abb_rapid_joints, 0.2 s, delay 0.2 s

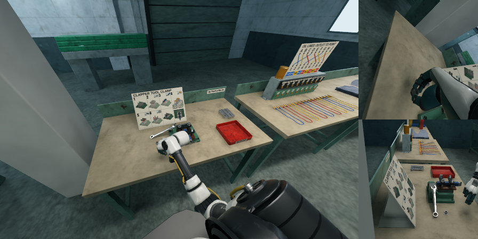R joints 10 4 105 20 -79 -45, 487 -212 916, 16 -17 -97, 72 69 0, 12, tips 15 32 124, 24 60 126, 6 58 125, -10 43 56, -22 42 51. Torso joints 456. Base. Camera 63 -49 1568, 65 -41 -65, -53 -85 0
MoveAbsJ [9.6,3.9,104.9,20.0,-78.8,-45.3], vmax, fine, tool0;
g_MoveTo 11.8;
Set_thumb [14.8,32.1,124.5];
Set_index [24.3,60.1,125.6];
Set_middle [5.8,57.6,124.7];
Set_ring [-10.0,42.6,55.6];
Set_little [-21.8,41.7,50.5];
Set_torso [456.0];
Set_base [0.0,0.0,0.0];

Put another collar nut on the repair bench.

MoveAbsJ [8.1,2.3,98.1,19.6,-71.1,-48.9], vmax, fine, tool0;
g_MoveTo 0.0;
Set_thumb [16.7,47.1,119.4];
Set_index [22.3,50.0,121.6];
Set_middle [5.8,52.5,122.7];
Set_ring [-10.5,42.1,55.7];
Set_little [-21.4,41.7,50.5];
